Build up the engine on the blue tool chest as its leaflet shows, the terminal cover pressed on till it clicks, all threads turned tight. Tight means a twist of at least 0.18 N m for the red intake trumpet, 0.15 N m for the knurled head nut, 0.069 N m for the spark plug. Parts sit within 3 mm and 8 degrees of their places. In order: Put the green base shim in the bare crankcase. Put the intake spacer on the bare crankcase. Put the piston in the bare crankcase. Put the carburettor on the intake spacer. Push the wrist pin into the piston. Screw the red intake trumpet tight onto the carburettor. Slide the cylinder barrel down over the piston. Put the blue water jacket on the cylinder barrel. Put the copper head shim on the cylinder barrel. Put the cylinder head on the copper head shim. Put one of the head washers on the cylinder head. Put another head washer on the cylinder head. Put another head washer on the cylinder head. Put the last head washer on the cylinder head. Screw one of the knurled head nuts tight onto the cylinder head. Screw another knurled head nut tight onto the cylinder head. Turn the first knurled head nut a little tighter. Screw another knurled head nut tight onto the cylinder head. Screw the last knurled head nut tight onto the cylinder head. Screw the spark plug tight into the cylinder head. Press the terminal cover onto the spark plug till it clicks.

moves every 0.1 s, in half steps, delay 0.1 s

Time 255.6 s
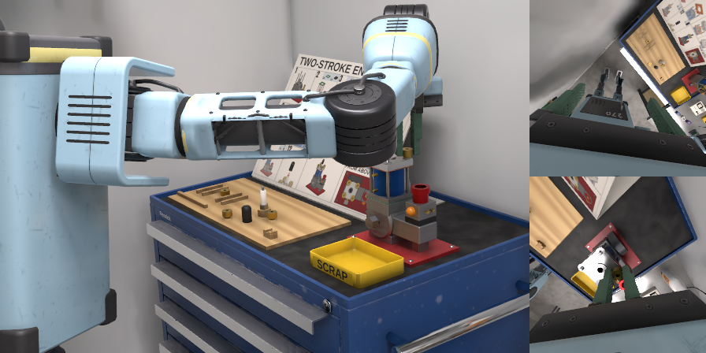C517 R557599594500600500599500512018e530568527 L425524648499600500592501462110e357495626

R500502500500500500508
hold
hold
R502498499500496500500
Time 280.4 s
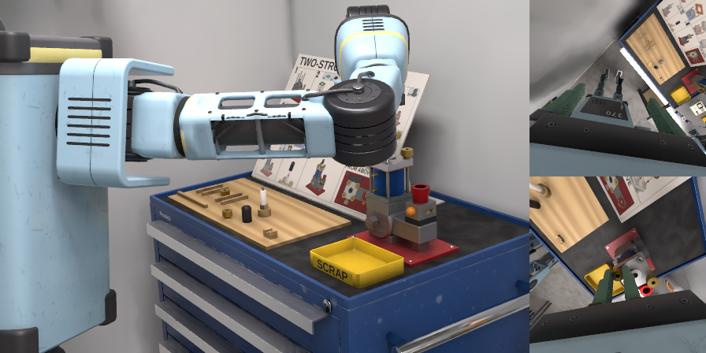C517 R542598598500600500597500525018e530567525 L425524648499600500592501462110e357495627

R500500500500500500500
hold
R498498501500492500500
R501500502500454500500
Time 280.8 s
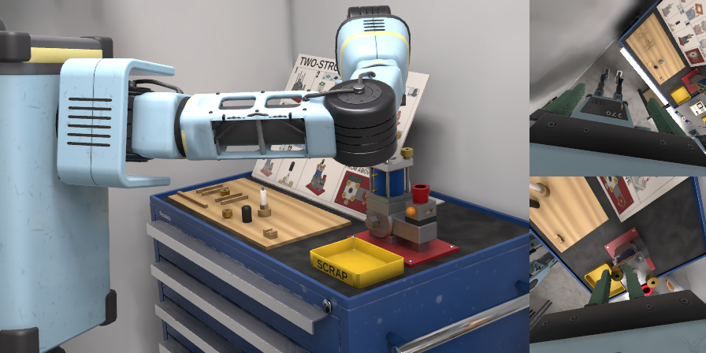C517 R542599598500600500597500525026e530567526 L426524648499600500592501462110e357495627

R501500502500412500500
R500500500500392500500
R500500500502390499500
R500500500502390499500
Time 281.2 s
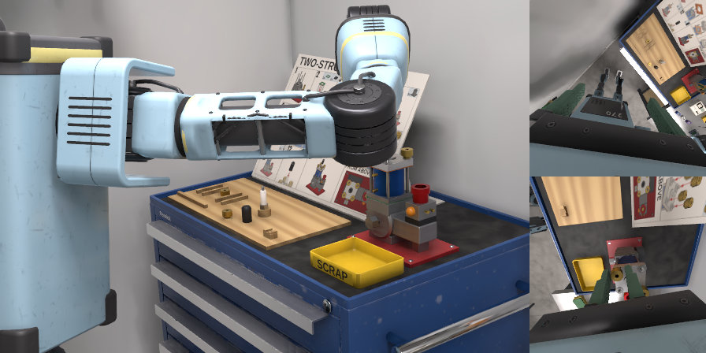C517 R542598598500600500569500572026e530567526 L426524648499600500592501462110e357495626

R499500498500388500500
R500500500500388500500
R500500500500390500500
R500500500500390500500
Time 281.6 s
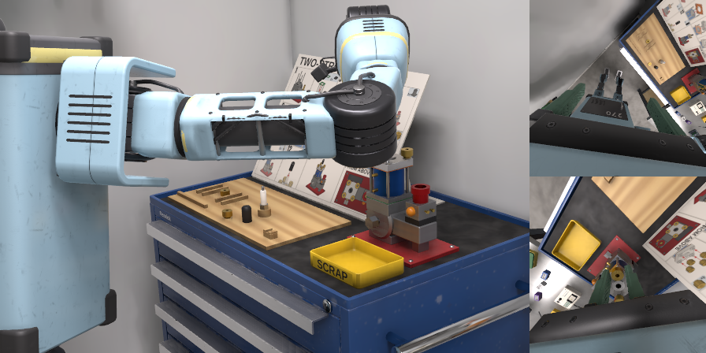C517 R542598598500600500493500600026e530567526 L425524647499600500592501462110e357495626

R500500500500388500500
R500500500500388500500e500496500
R500500500500390500500
R500498500500390500500
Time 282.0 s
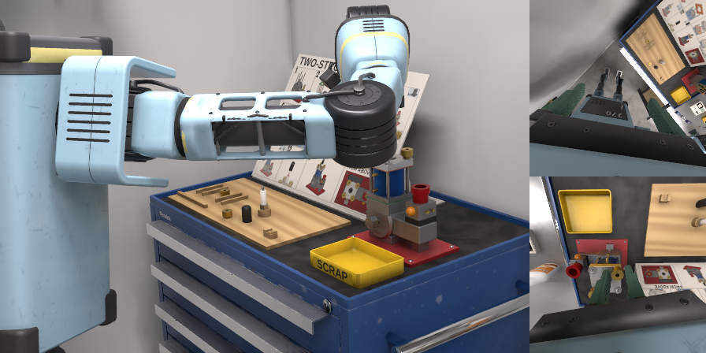C517 R542599598500600500422500562026e530567526 L425524648499600500592501462110e357495626

R500502500500390500500
R500500500501390502500
R500500500501388502500
R500500500500388500500
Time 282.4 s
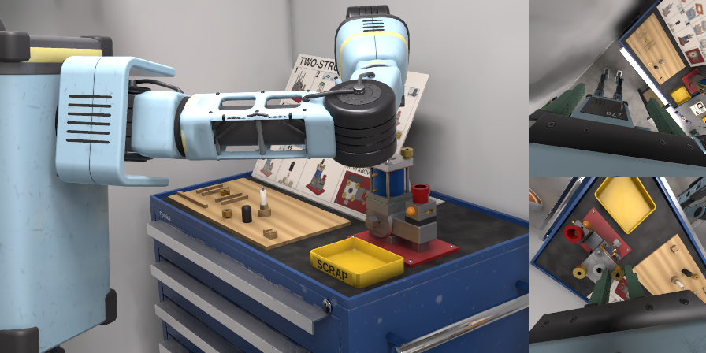C517 R542598598500600500401500484026e530567526 L425524648499600500592501462110e357495626

R500500500500388500500
R500500500500390500500
R500500500500390500500
R500500500500390500500
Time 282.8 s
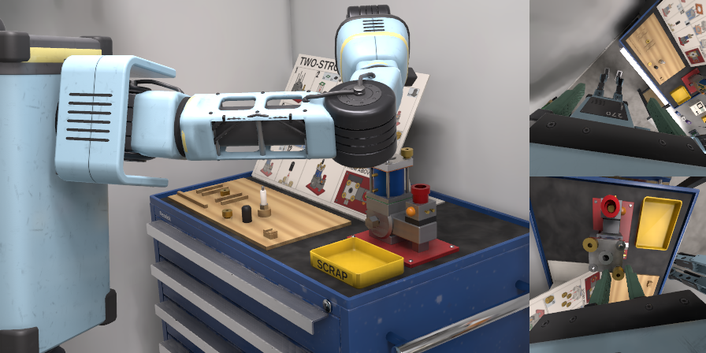C517 R542598598500600500446500416026e530568526 L425524648499600500592501462110e357495626

R500500500501390502500e500490496
R500500500501388502500
R502498499502388499500
R500500500500388500500
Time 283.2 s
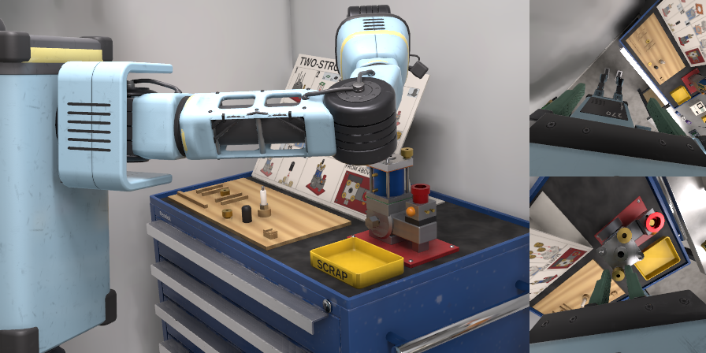C517 R542598598500600500526500403026e530566526 L425524648499600500592501462110e357495627

R500500500500396500500
R500500500500434500500
hold
hold
